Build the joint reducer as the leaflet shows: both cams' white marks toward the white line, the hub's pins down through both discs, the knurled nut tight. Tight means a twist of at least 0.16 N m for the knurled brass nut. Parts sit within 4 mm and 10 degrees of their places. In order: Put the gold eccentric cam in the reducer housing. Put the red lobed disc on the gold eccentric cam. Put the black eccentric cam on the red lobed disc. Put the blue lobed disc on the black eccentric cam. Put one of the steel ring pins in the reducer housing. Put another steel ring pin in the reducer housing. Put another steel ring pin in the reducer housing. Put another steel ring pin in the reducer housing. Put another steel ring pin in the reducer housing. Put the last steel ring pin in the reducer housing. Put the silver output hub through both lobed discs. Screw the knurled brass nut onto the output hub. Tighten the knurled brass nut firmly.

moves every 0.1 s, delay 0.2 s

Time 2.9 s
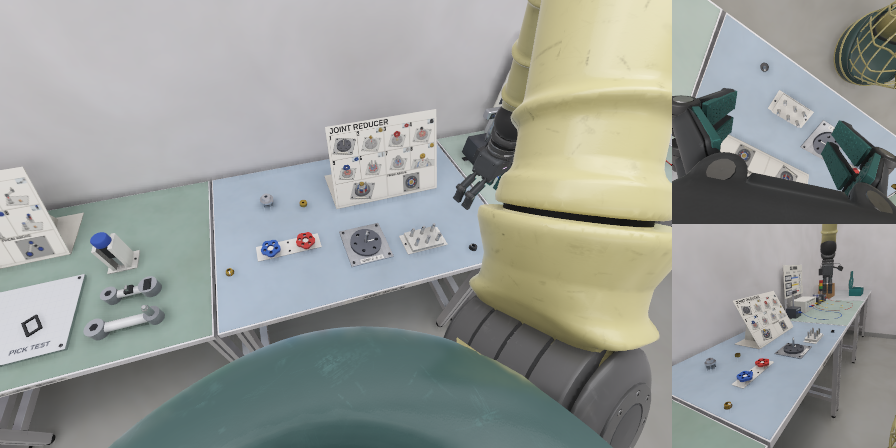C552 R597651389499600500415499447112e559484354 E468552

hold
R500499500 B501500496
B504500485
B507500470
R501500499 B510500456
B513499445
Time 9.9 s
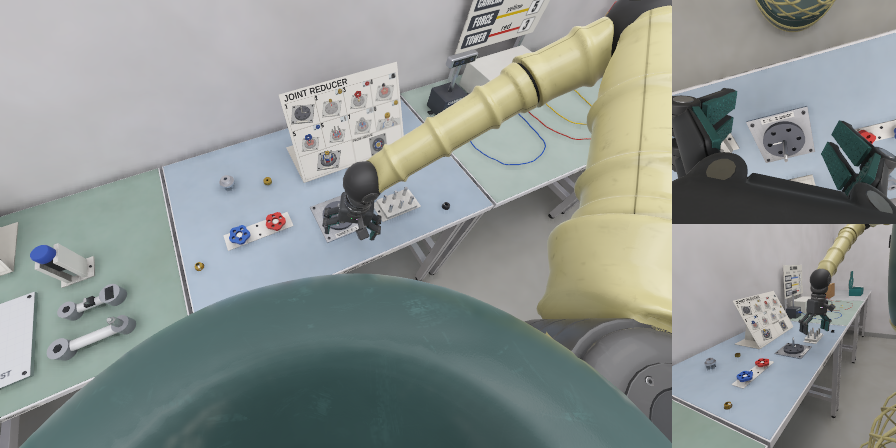C559 R509682349492599507401492512112e612558362 E488560

R492492489497502497500e499514502
R494492491498502498500e499512501
R495494492498502498500e499510502
R497496494e499508501
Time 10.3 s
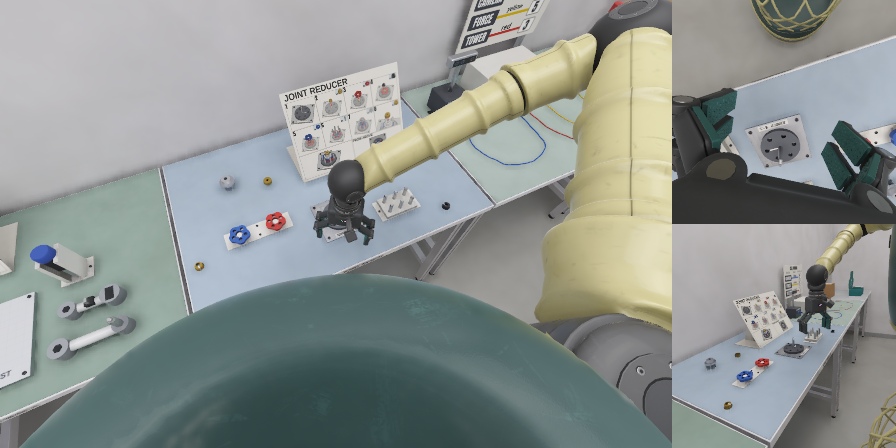C559 R505678344498600502401497516112e611565363 E488560

R497497496499500499500e499504501
R499498498e501502500
Re500502500
hold
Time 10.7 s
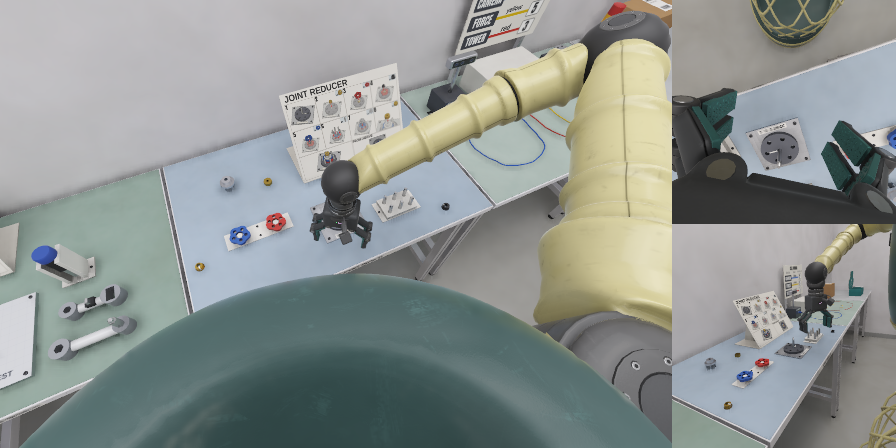C559 R504677341500600500402500518112e611570364 E488559

hold
R499500499
hold
hold
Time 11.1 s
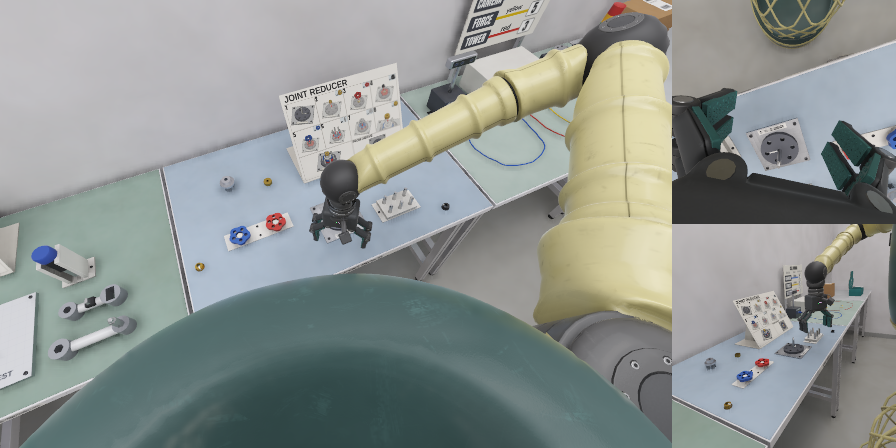C559 R504677341500600500402500518112e611570364 E488560

R489496499500501500460
R477493499500502500460
R462493498500504500460e462501516
R451495498500505500460e451505519
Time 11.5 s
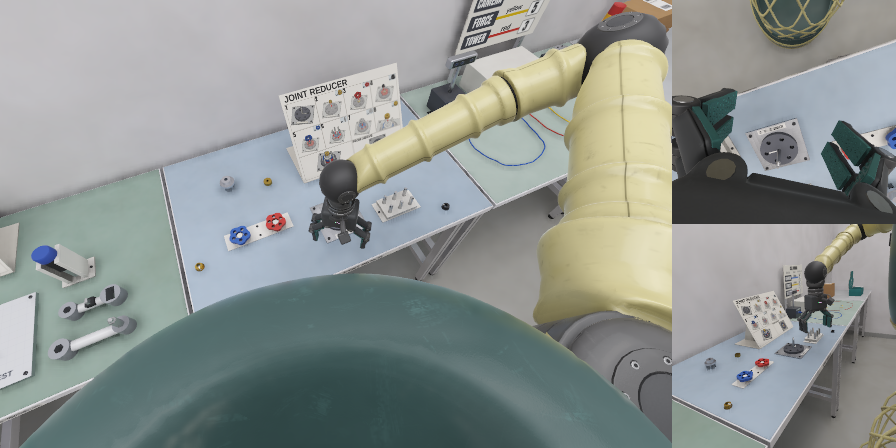C559 R502676341500600500402500519108e609570365 E488560

R446497497500506500472e444506519
R445499497500507500500e443507516
R445501497500507500500e445509513
R445502497501507501500e445510510
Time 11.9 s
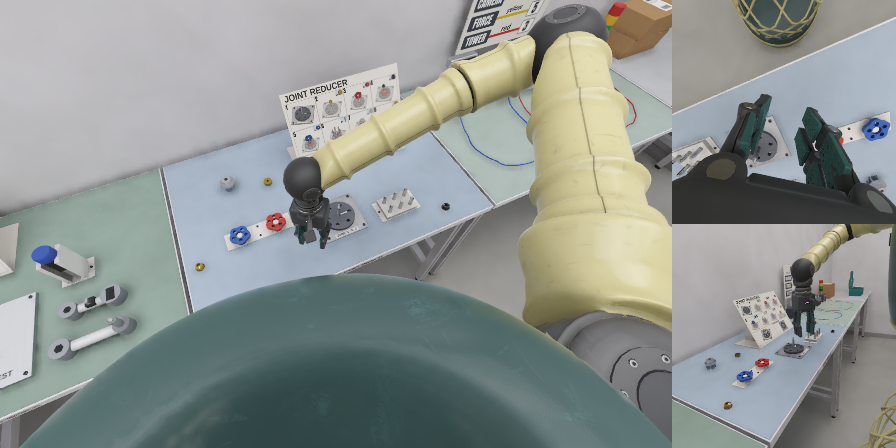C559 R483674340500600500403500526041e589571372 E488560

R446504497501508501500e446511506
R446504497500508501500e448511504
R446506497500508500500e449513502
R446508497500508500500
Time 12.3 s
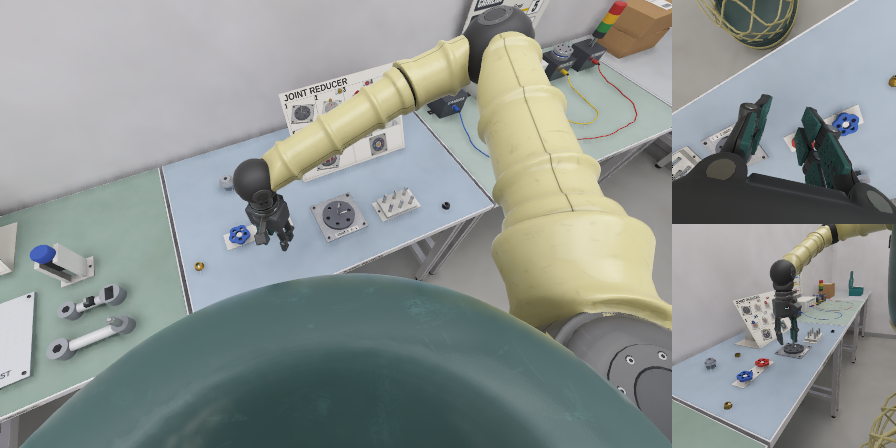C559 R459674338500600500407500536042e565574376 E488560

R446509497501508501500
R447511497501508501500
R448513497501508501500e452517492
R448516498500507501500e455521490
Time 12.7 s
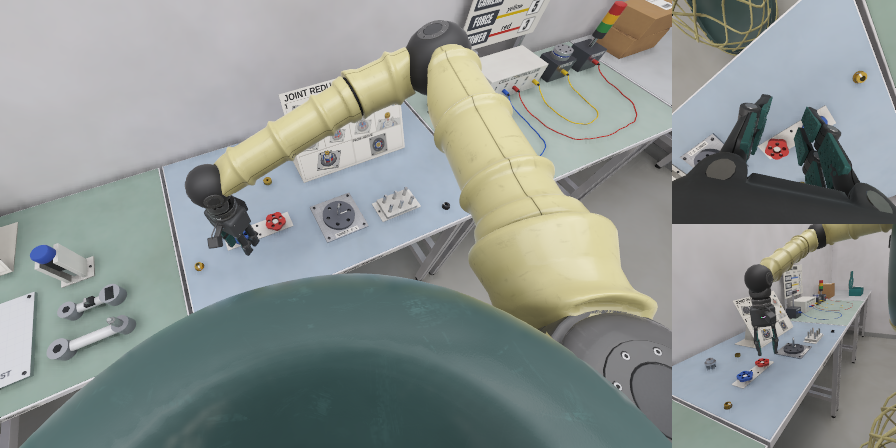C559 R436677337501600500412501547042e542579376 E488560

R450520499500507501500e456522488
R453525498501507501500e457523486
R460531498501506501500
R469535499501504501500
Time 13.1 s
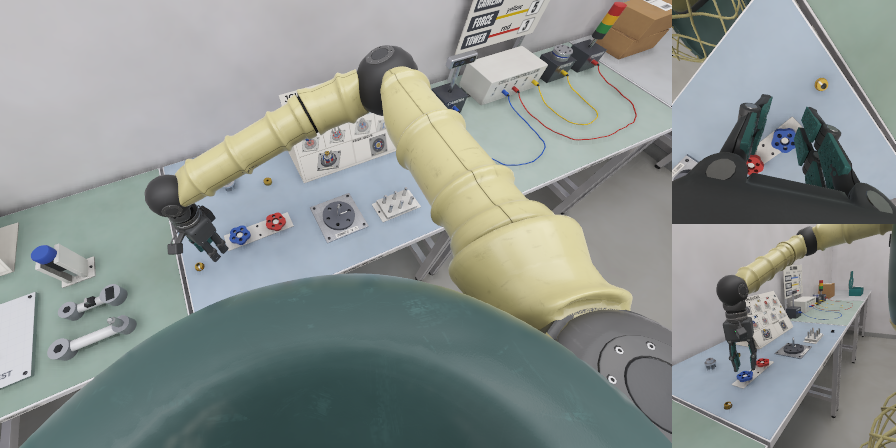C559 R414684336501600499418501557042e521588372 E488559

R483534500501503501500
R494527500
R500517500
R501508500
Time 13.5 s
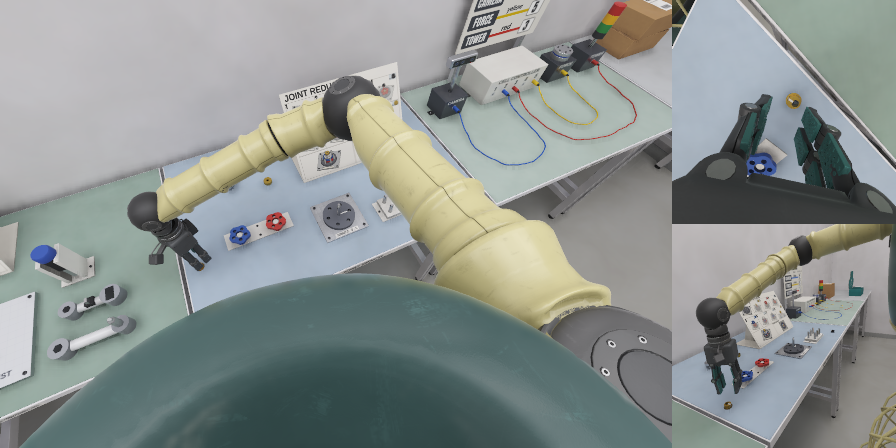C559 R400698335501600499422501563042e508598366 E488560

hold
hold
hold
R501500501
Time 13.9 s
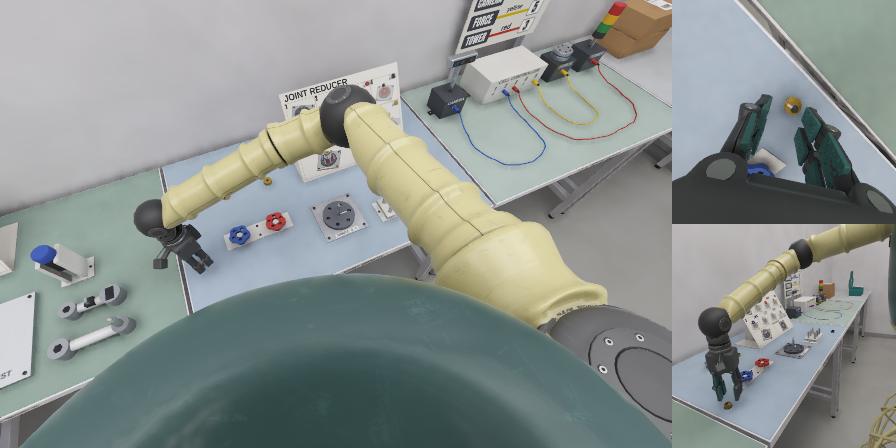C559 R400703335500600500422500563042e507600365 E488560

hold
R501500501
hold
hold
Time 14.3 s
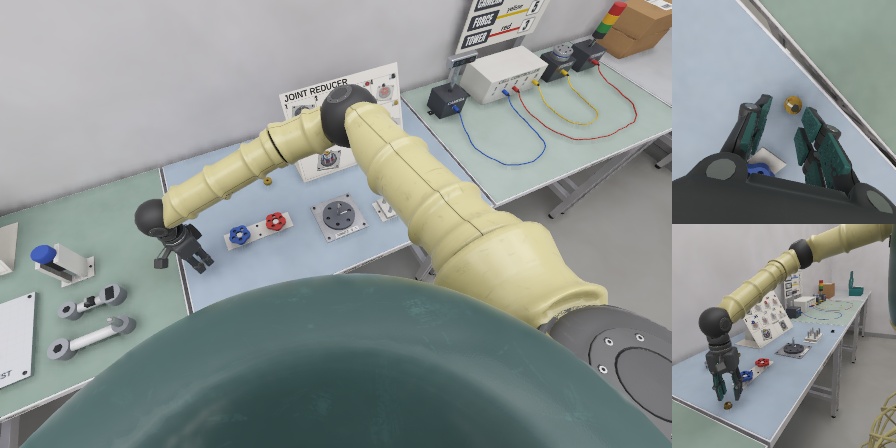C559 R400703335500600500422500563042e507600365 E488560

hold
R494506499
R489512498
R489515498
R494514500
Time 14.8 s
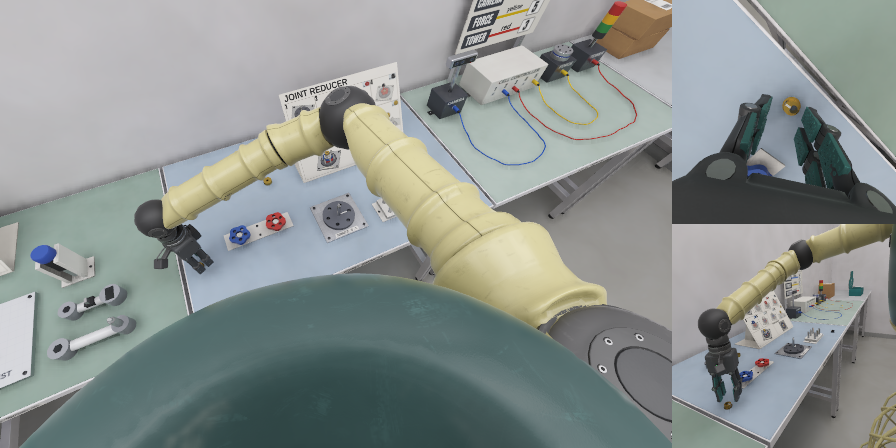C559 R398704335500600500422500563042e506601365 E488560

R498510500
R500505500
R500502500
hold
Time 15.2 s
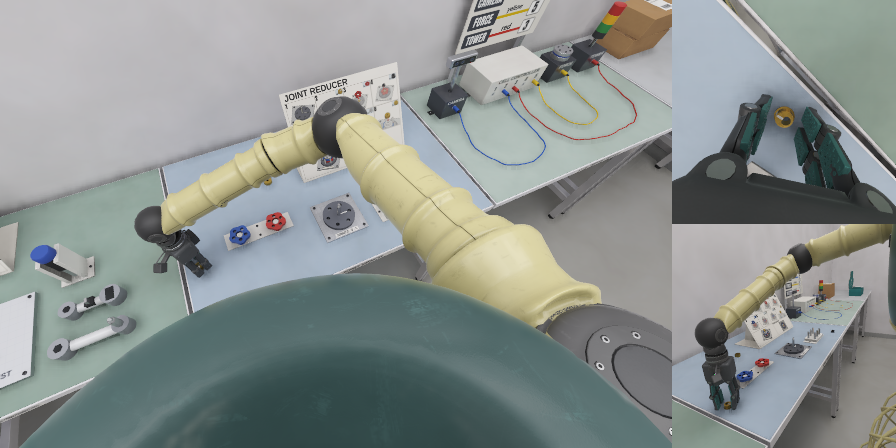C559 R396709335500600500422500563042e503604362 E488560

hold
hold
R500500500500500500470
hold
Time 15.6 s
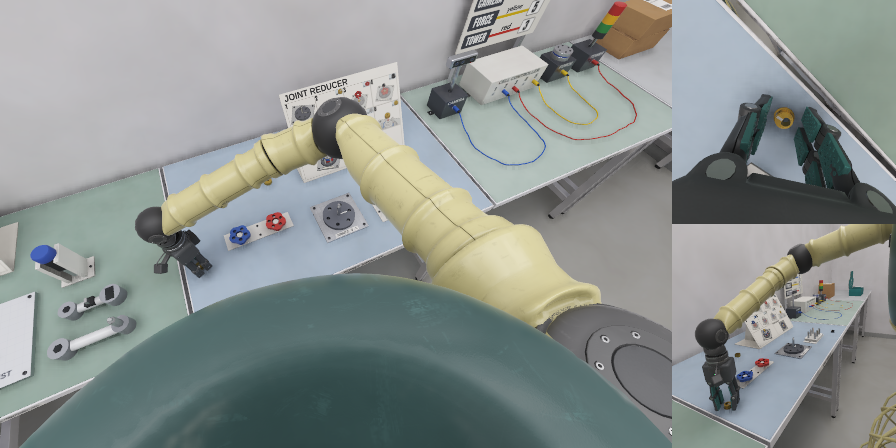C559 R396710335500600500422500563042e503605362 E488560

R500500500
hold
R501497500
R502488500500499500500
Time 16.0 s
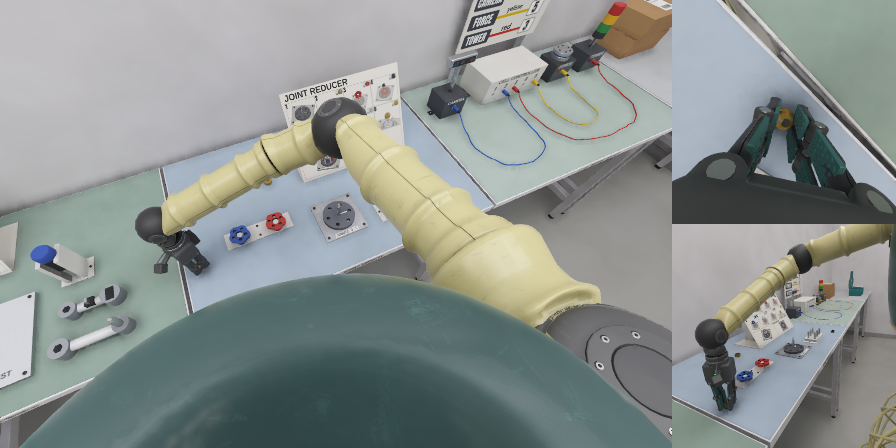C559 R396710335500600500422500563019e503605362 E488560

R504477502500497500490e507489506
R515468506500493500500
R527464512500489500500
R537467516499485500500
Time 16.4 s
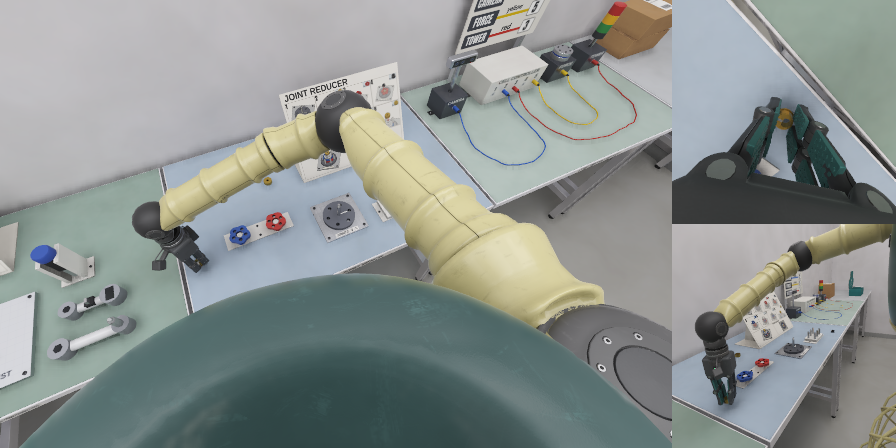C559 R398703336500600500420500560019e505602364 E488560

R543473518499483499500
R546478520499483499500
R548482521499482499500e548480513
R549485521500480499500e551482511
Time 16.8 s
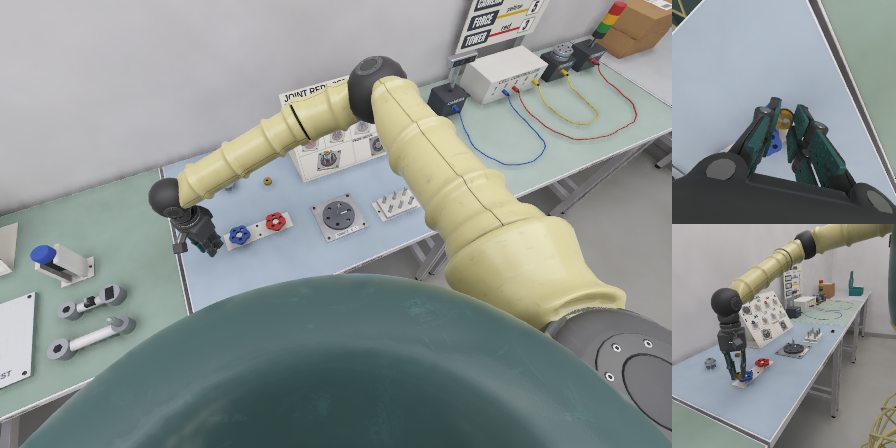C559 R414690342499600500409499541019e520590371 E488560

R550487521500479499500
R550489521499479499500
R550491522499479499500
R550492522500479500500e551485501
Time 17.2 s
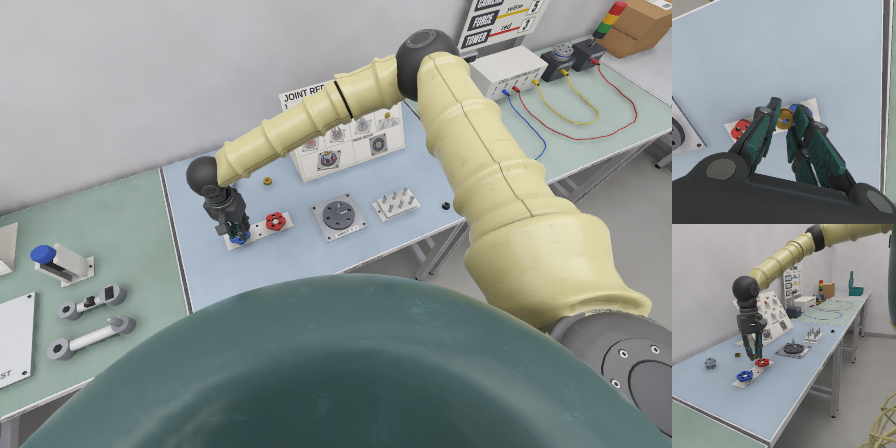C559 R435684351500600500401500513019e541582376 E488560

R551493521500479500500e552488498
R551495521499479499500e550488497
R550496522500480499500e548489495
R549497521500481499500
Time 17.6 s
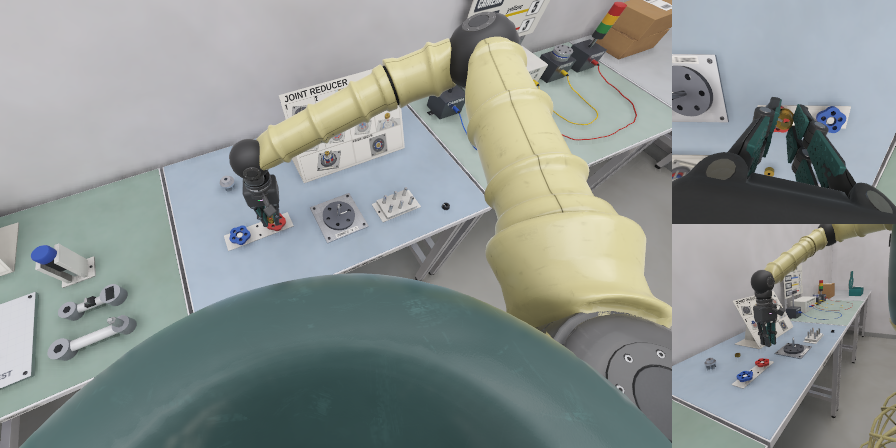C559 R456681361499600500402499481019e563576377 E488559

R550497521500481499500
R550500521500482500500
R549500522500483500500e546494487
R549502521499484499500e545499485
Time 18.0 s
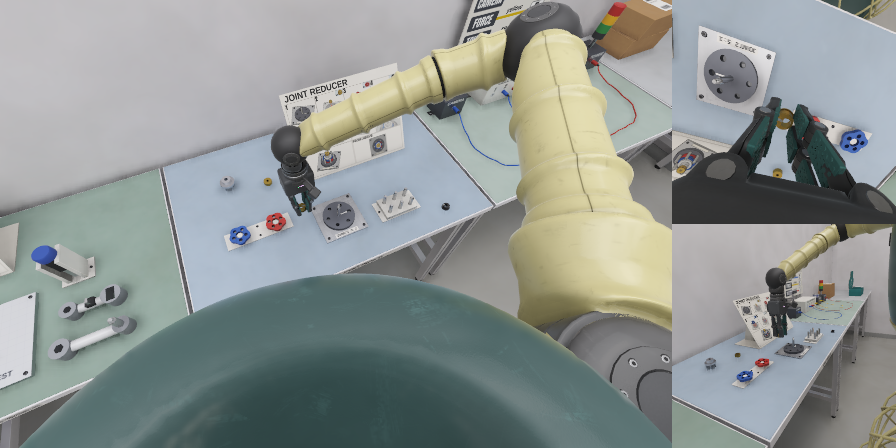C559 R478680370500600500411500454019e584571373 E488560

R546504519500486499500e539498486
R535507514500491500500
R522510510500495500500
R510518504500497499500
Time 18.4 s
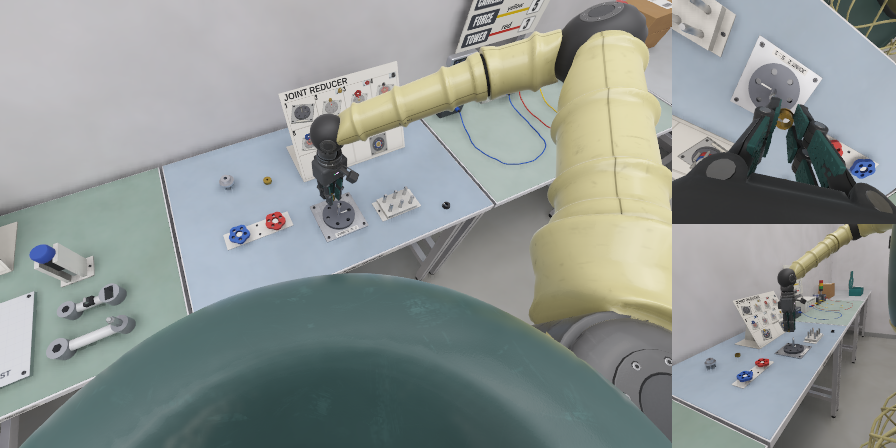C559 R498681379500600500424500436019e603569367 E488560

R502518502
R499513500
R499506499
R500501499
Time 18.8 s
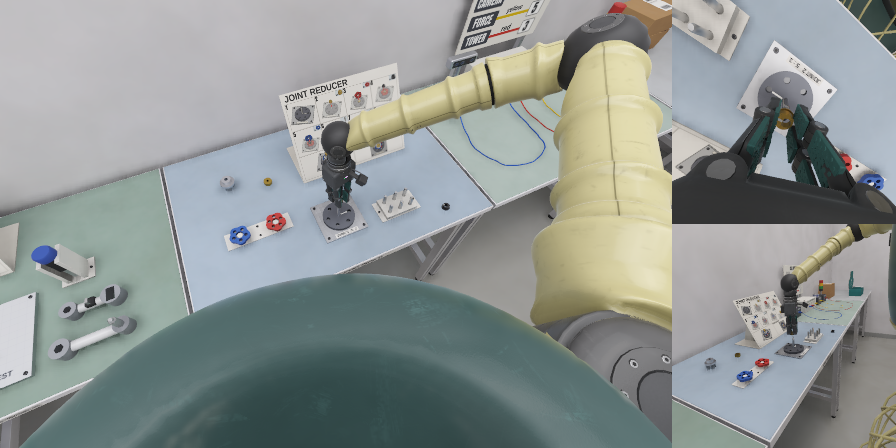C559 R502688381500600500426500433019e606571366 E488560

hold
R499500500
hold
hold
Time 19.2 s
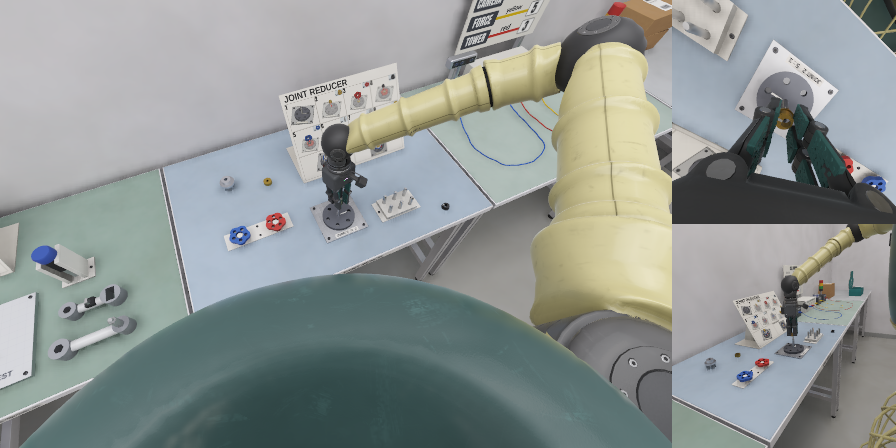C559 R502689381500600500426500433019e606572366 E488560

hold
R499499499
R499499498
hold
hold
